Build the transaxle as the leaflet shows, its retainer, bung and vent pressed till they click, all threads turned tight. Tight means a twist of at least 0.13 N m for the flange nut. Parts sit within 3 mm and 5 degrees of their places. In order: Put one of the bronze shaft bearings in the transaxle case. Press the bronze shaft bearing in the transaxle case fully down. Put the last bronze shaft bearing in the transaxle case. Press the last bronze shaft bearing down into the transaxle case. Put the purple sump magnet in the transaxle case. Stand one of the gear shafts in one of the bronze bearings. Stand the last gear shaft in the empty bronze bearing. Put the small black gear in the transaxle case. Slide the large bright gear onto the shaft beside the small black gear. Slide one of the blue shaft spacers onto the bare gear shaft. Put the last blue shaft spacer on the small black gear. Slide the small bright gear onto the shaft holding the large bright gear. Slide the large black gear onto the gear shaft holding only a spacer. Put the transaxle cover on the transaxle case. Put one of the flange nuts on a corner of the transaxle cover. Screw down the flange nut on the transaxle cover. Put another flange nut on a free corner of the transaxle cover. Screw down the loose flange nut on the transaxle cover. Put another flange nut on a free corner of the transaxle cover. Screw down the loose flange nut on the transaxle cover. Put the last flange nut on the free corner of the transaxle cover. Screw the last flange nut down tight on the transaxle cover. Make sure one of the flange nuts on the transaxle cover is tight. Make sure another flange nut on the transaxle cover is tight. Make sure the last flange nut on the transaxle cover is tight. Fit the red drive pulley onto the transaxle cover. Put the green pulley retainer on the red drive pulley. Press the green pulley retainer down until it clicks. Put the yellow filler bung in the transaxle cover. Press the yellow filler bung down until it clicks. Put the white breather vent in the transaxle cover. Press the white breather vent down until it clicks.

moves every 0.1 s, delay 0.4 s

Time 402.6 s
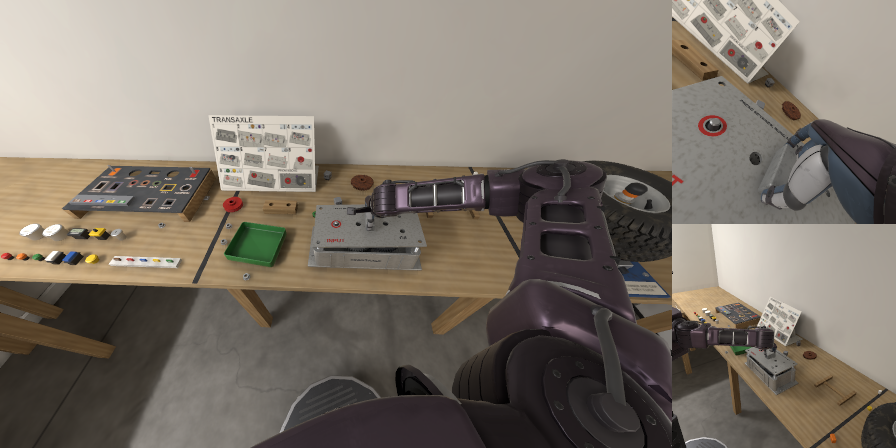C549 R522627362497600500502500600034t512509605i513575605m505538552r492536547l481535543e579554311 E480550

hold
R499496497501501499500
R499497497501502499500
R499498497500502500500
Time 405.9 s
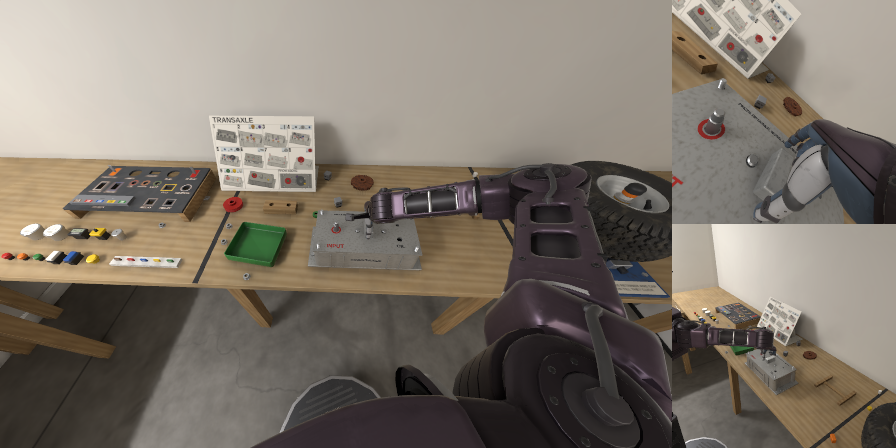C549 R522630362498600500504500600051t513495604i513583605m505536562r492535553l482533549e578556313 E480550

hold
hold
hold
hold
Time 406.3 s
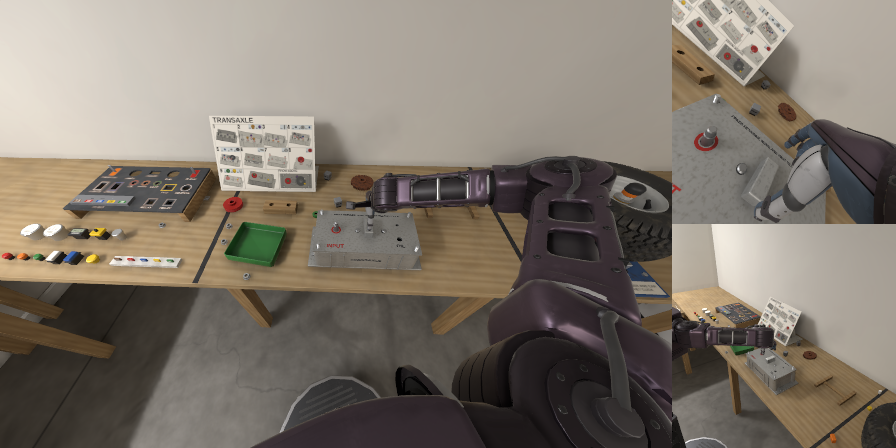C549 R522621362498600500504500600050t513496604i513582605m505537562r492535555l482533550e580553312 E480550

R499500500
hold
R500500500
hold
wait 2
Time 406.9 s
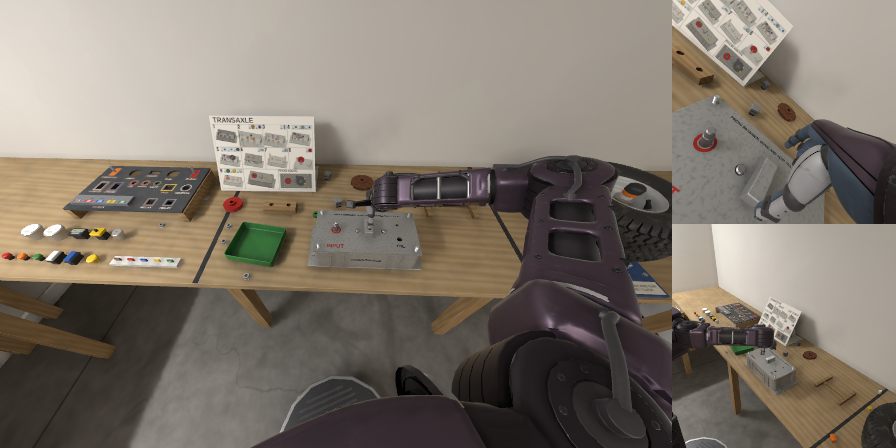C549 R522621362498600500504500600050t513496604i513582605m505537562r492534555l482533550e580552311 E480550

Rt500514500i500488500
hold
Rt500513500i500490500
Rt500510500i500489500
Rt500505500i500494500
Rt501519497i502480497m500500498r500500498l500500498
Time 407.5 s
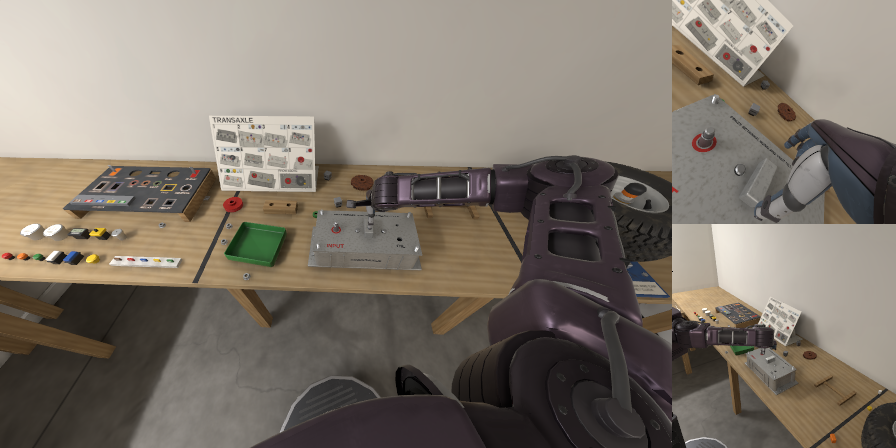C549 R522621363498600500504500600046t513499604i513580606m505537562r492534555l482533550e580553311 E480550

Rt500502500i500497500m500500501r499500500l499500500
Rt501513498i501485497m500500499r500500499l500500499
Rt500494501i499506501m500500501r500500501l500500501
Rt499495501
